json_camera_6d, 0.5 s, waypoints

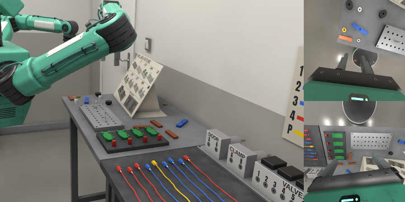R -179 -172 1359, -6 96 29, -58 -27 77, 110. L -443 -185 1734, -6 96 29, 50 28 -82, 40. Base. Camera 549, 6 -96 -29
{"right": {"position": [-0.179, -0.172, 1.359], "rotation": [-0.811, 0.121, -0.572, -0.582, -0.266, 0.768], "gripper": 0.110}, "left": {"position": [-0.443, -0.185, 1.734], "rotation": [0.863, -0.091, 0.497, 0.501, 0.279, -0.819], "gripper": 0.040}, "base": [0.000, 0.000, 0.000]}

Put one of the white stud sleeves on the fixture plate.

{"right": {"position": [-0.179, -0.172, 1.359], "rotation": [-0.811, 0.123, -0.572, -0.582, -0.267, 0.768], "gripper": 0.110}, "left": {"position": [-0.423, -0.035, 1.770], "rotation": [0.910, -0.060, 0.411, 0.410, 0.285, -0.866], "gripper": 0.040}, "base": [0.000, 0.000, 0.000]}
